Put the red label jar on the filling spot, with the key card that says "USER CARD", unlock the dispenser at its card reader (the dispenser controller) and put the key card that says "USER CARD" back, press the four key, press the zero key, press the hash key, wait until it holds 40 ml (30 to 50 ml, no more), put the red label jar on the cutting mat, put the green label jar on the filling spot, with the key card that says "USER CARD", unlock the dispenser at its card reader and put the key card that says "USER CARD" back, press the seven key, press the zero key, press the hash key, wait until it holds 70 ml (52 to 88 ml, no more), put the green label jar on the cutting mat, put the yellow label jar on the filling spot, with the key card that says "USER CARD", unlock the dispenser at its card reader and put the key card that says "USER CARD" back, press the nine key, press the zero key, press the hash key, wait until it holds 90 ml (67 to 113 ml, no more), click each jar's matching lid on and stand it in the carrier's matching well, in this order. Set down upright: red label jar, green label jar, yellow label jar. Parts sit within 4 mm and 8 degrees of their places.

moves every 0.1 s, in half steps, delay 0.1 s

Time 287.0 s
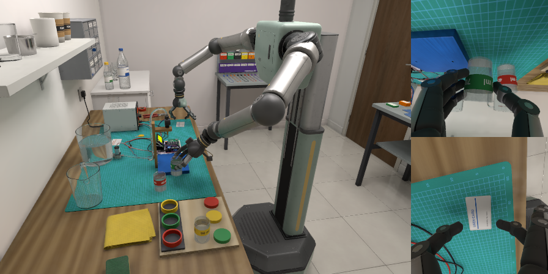C525 R460668676500600500600500505056t500462634i523598634m500536636r477598633e520554692 L473659510429571500500500400046t500531644i523473646m500467647r477470646e549570444

L532508433500488500500e536490474
Ri500504496 L522518455500492500500e518500489
Re491496495 L510528478499496502500
L504528493499498502500
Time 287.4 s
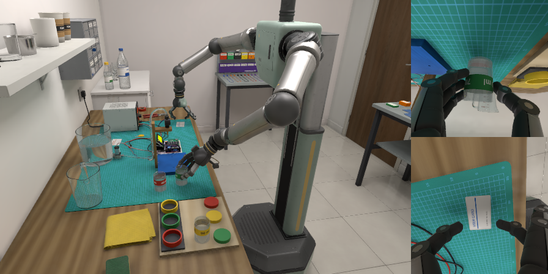C525 R460667676500600500600500505056t500462634i523597634m500536636r477598633e520553692 L479663497430571494508500400046t500531644i523473646m500467647r477470646e557568439

L504524498t500492499i500501500m500507499r500505500
Ri500504497 L503512499t500497500m500502500r500502500
Lt500501500i500499500m500499500r500499500
hold
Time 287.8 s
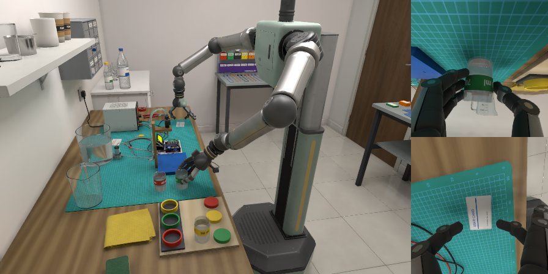C525 R460667676500600500600500505056t500462634i523598633m500536636r477598633e520553692 L479666497429570494508500400047t500532645i523473646m500467647r477469646e556570440

Ri500504496 Lt500501500i500498500m500499500r500499500
Lm500499500r500499500
Ri500504497 Lt500503500i500496500m500497500r500497500
Ri500503498 Lt500504500m500497500r500497500
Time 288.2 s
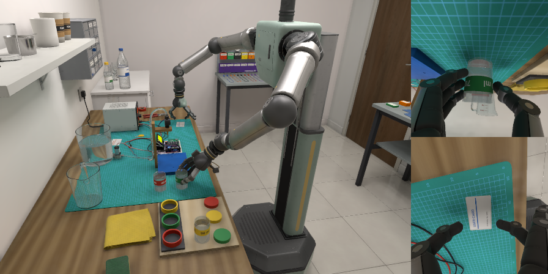C525 R460668676500600500600500505056t500462634i523599632m500536636r477598633e520553692 L479667497429571494508500400050t500533645i523471646m500466647r477468646e556570440

Ri500504497 Lt500503500i500497500
Li500496500m500499500
Lt500501500m500501500
Li500497501
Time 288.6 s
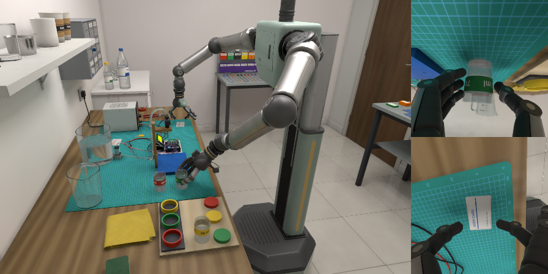C525 R460667676500600500600500505056t500462634i523602629m500536636r477598633e520553692 L479667497429571494508500400055t500536645i523467646m500463647r477465646e556570440

hold
Lt500501500
hold
L503496499t500502500i500498500m500499500r500498500
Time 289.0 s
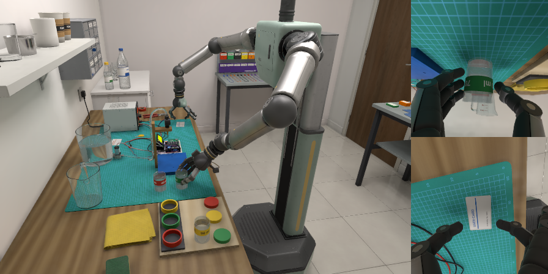C525 R460667676500600500600500505056t500462634i523603629m500536636r477598633e520553692 L479667497429571494508500400055t500537645i523465647m500464647r477465646e556570440

L507488500t500505500i500495500m500496500r500494500
L512476500t500508500i500492500m500493500r500492500
L523454500
L534438494t500501500i500499500m500499500r500499500
